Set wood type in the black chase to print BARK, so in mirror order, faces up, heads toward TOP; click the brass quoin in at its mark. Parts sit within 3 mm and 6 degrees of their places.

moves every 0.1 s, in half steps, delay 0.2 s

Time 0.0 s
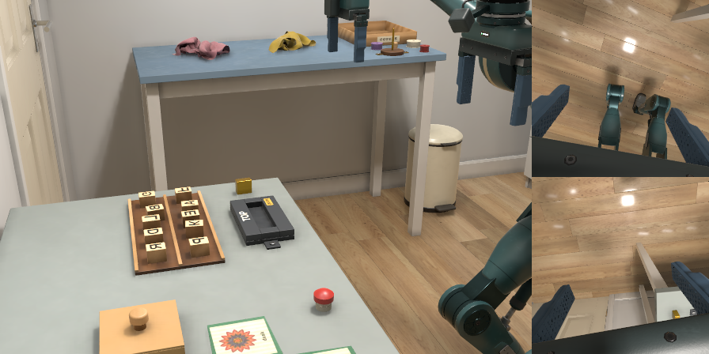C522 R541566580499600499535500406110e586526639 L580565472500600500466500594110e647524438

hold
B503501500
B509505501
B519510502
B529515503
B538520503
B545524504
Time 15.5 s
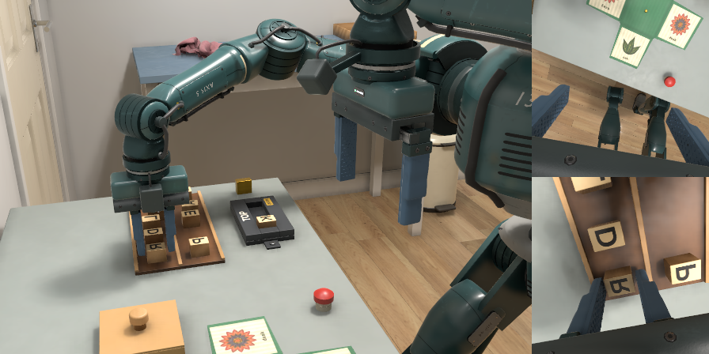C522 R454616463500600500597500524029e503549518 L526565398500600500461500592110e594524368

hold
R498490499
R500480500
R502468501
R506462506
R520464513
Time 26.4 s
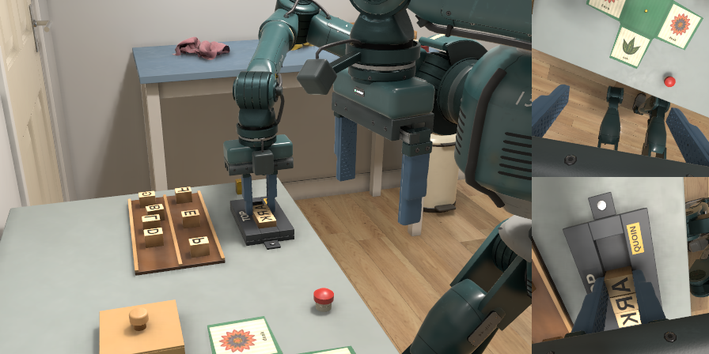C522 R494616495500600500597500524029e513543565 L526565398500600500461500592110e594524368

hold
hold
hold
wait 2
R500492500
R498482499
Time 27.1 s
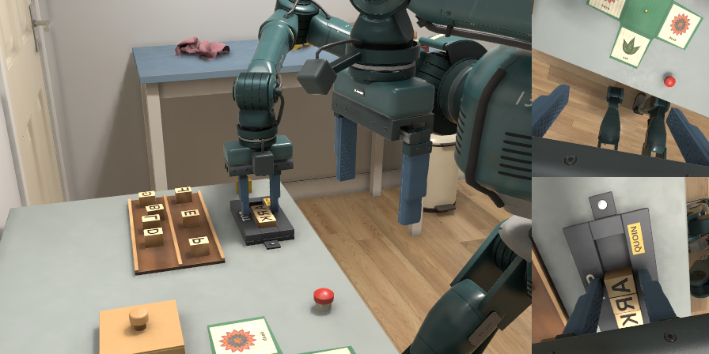C522 R494616495500600500597500525041e513544565 L526565398500600500461500592110e594524368

R488470500
R474466502
R451468503500498500500
R426476503500496500500
R406488505500494500500
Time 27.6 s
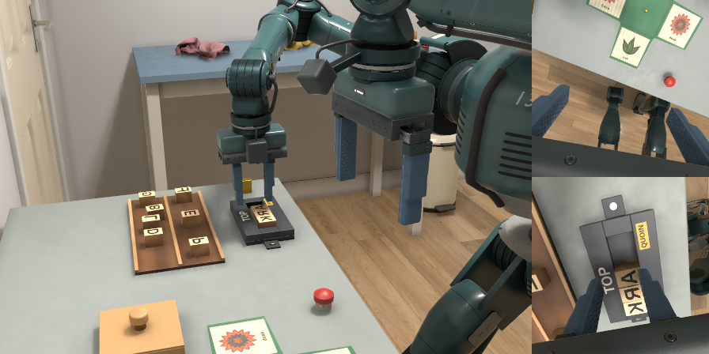C522 R489609495500600500597500525041e514542565 L526565398500600500461500592110e594524368

R393498508500492500500e483504465
R387504506499492502500
R388506505499494502500
R399506506499494502500
R413508505501494503500
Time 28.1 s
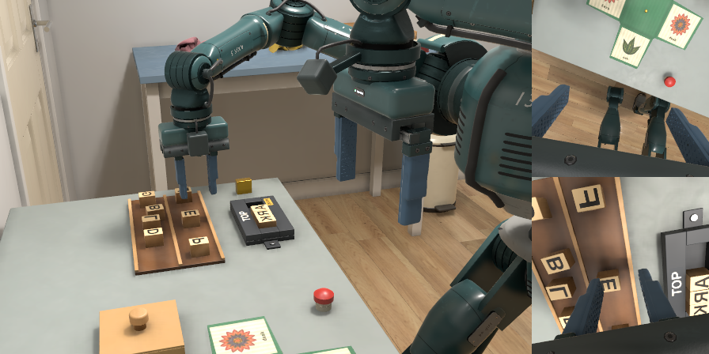C522 R462608497501600500595499531041e508544555 L526565398500600500461500592110e594524368

R438508505
R462506502
R481504501500498500500
hold
hold
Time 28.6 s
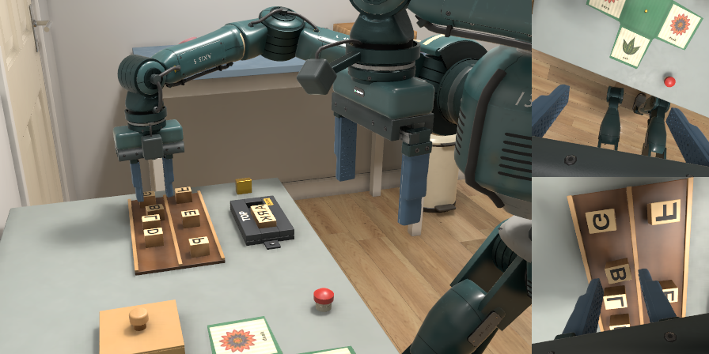C522 R447609498500600500594500534041e504548546 L526565398500600500461500592110e594524368

hold
R500508500
R500518500
R500526500
R502528501
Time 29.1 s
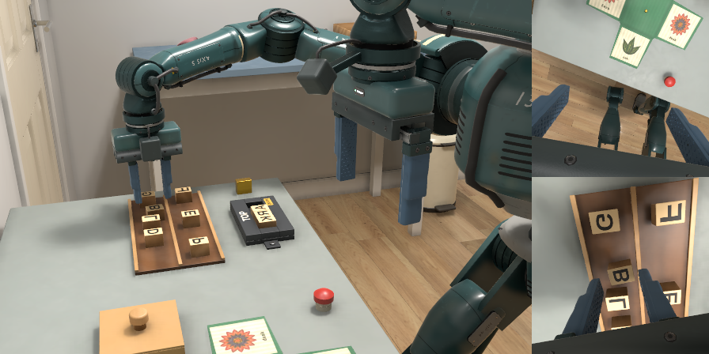C522 R447611498500600500594500534041e504549546 L526565398500600500461500592110e594524368

R502524501
R500514500
R500506500
R500502500
hold
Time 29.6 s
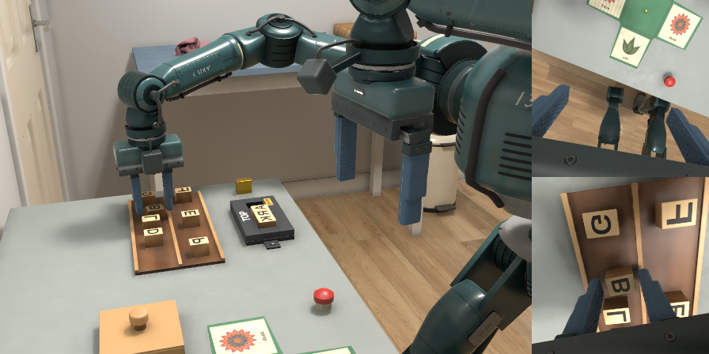C522 R447616498500600500594500534041e504551546 L526565398500600500461500592110e594524368

R500500500499500502476
hold
hold
hold
hold
hold
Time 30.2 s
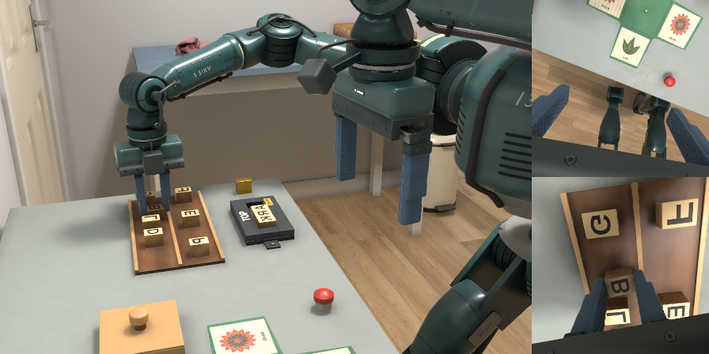C522 R447616498500600500594501534029e504551547 L526565398500600500461500592110e594524368

R500490500
R500480500
R503468499
R507462499
R522466501501502498500
R541474504501504498500
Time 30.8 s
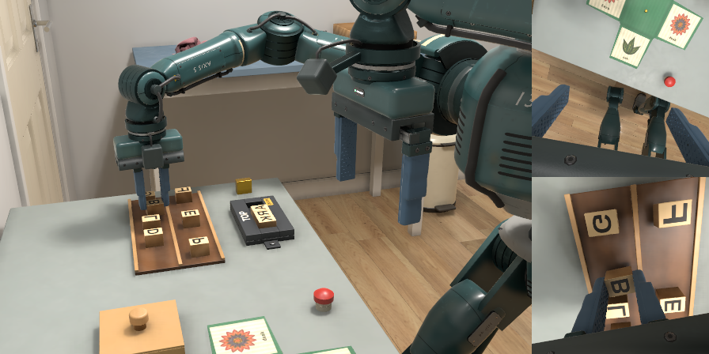C522 R448611498499600500594501534029e505548548 L526565398500600500461500592110e594524368

R563486505500504500500e521476546
R581496506500506500500
R593500505500506500500
R596502507499506497500
R596502507499506497500
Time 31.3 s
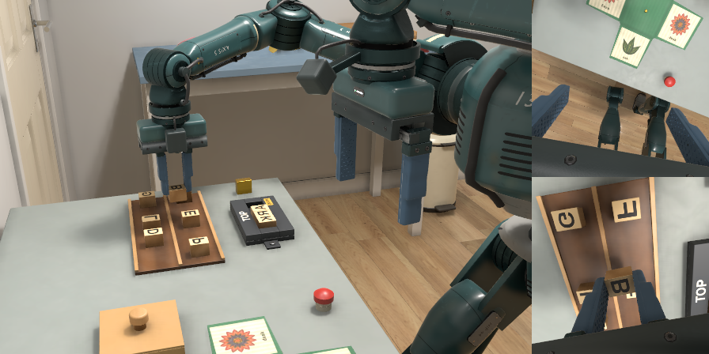C522 R460607499499600500595501531029e509544556 L526565398500600500461500592110e594524368

R595504506501506498500
R586506506501506498500
R575508505e517498527
R553508504498504499500e514494517
R533506502e508500511
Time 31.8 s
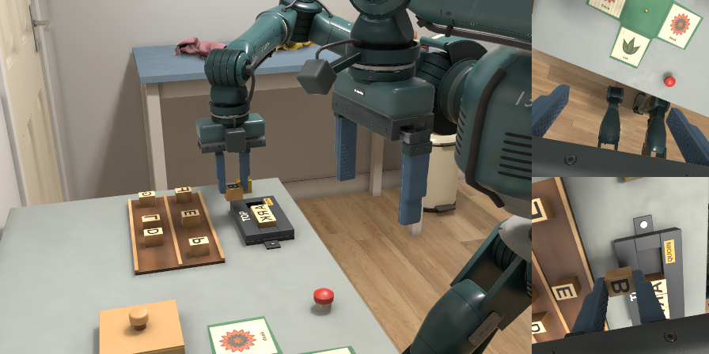C522 R486608501500600500597500525029e516543570 L526565398500600500461500592110e594524368

R515504501
R504502500501500498500
R500500500
hold
hold
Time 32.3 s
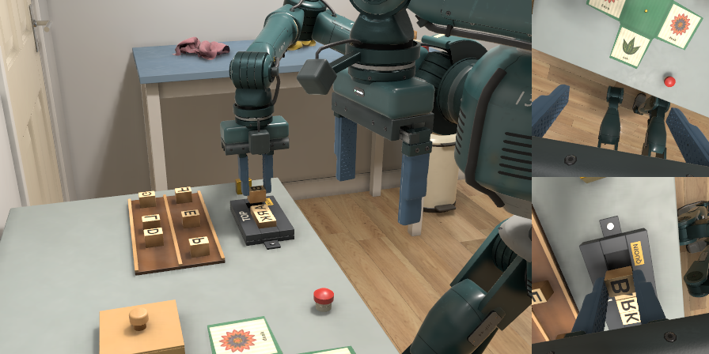C522 R493609501500600500597500524029e517543571 L526565398500600500461500592110e594524368

R500504500
R500510500
R500512500
R500512500
R500512500
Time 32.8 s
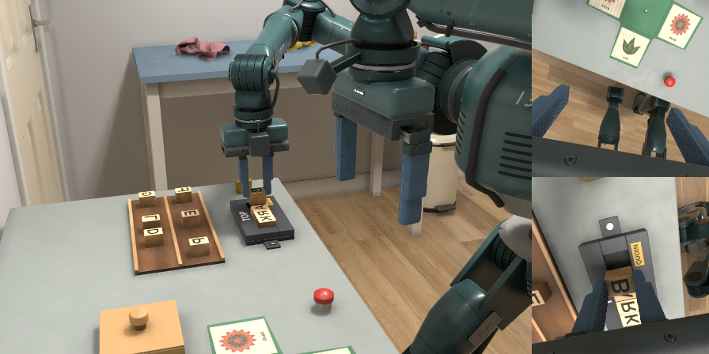C522 R493610501500600500597500524029e517544571 L526565398500600500461500592110e594524368

R500512500
R500512500
R500512500
R501512498
R502512496
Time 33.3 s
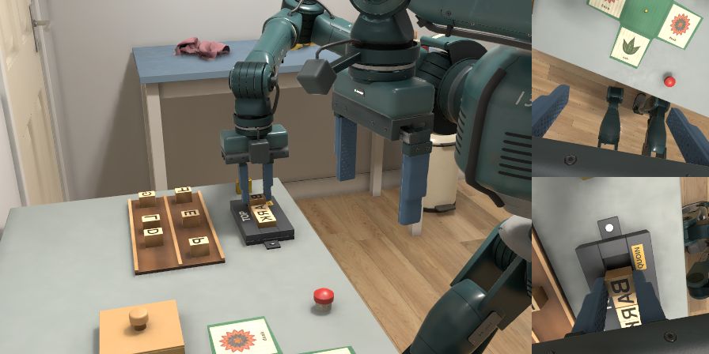C522 R493614501500600500597500524029e516545571 L526565398500600500461500592110e594524368

R502510496
R501508498
hold
hold
R500502500500500500512
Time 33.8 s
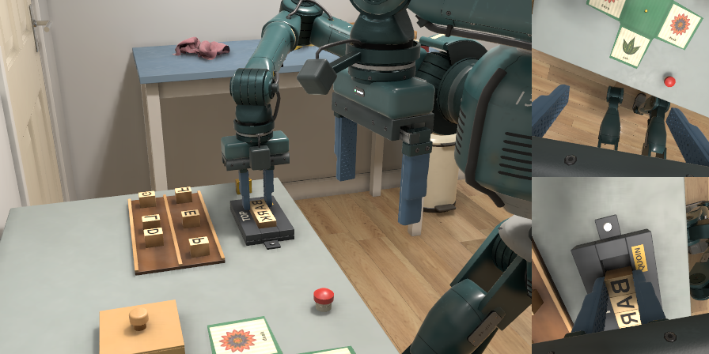C522 R493616500500600500597500524029e515545570 L526565398500600500461500592110e594524368

hold
hold
hold
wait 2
R500490500
R499476502500500500523
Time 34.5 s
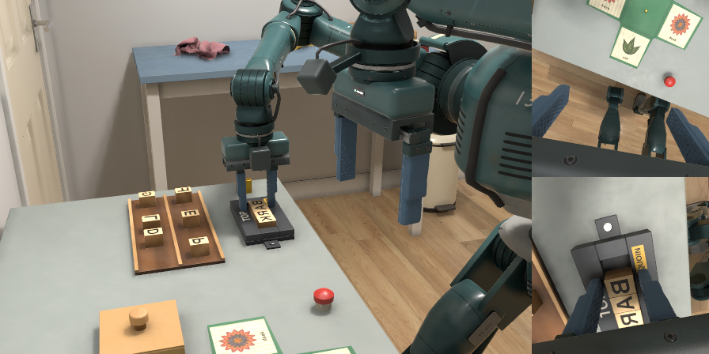C522 R493616500500600500597500524041e515545570 L526565398500600500461500592110e594524368

R497462510
R494454519
R487460541
R482470558
R478486577
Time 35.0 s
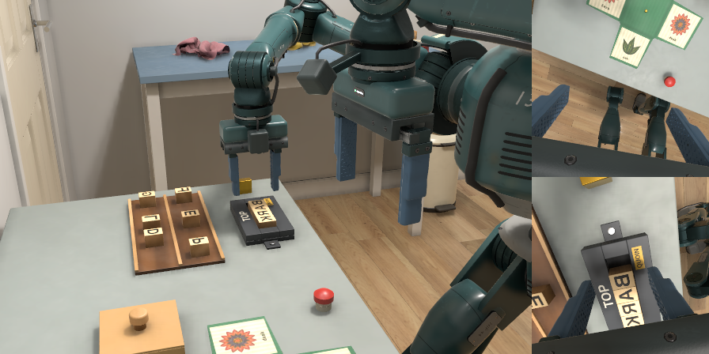C522 R491607505500600500597500524064e519545575 L526565398500600500461500592110e594524368

R477498583
R476506581
R480508569
R486508550
R493506530
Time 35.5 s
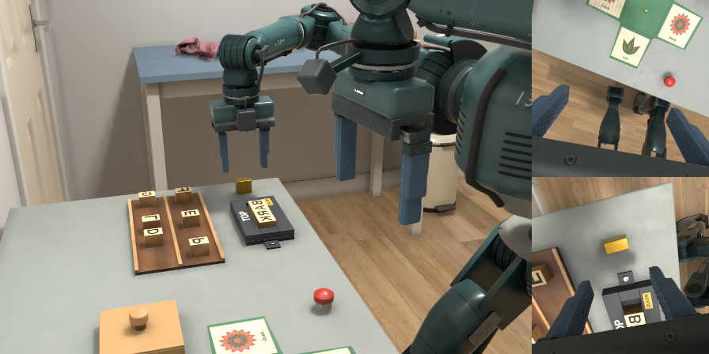C522 R486606523500600499597500524064e526551586 L526565398500600500461500592110e594524368

R495504513
hold
hold
hold
R502504501500498500481
R502508501
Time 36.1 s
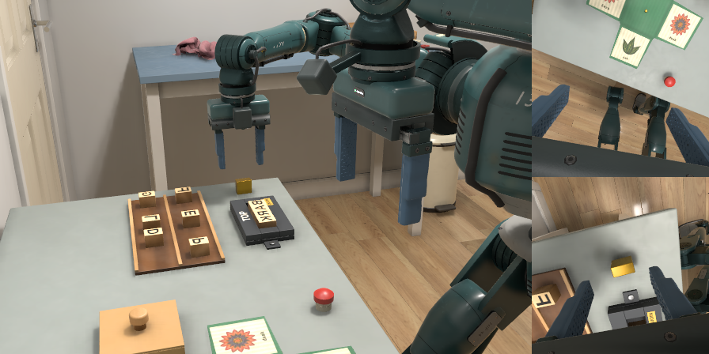C522 R485607529500600500597500524064e530555589 L526565398500600500461500592110e594524368

R501514503500496500500
R504518502500496500487
R504520502500496500500
R502520501
R499516502500498500500
